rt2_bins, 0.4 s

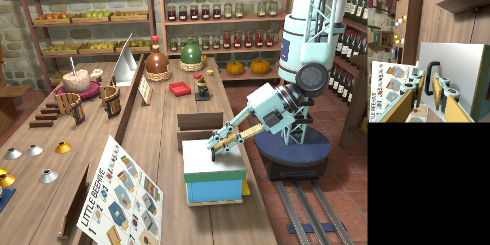R 627 894 177, 80 3 -60, -60 -1 -80, 19. Base. Camera 716 1648 706, 1 -86 -50, -100 1 -4

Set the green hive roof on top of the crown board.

0 99 127 157 128 128 128 227 128 128 128
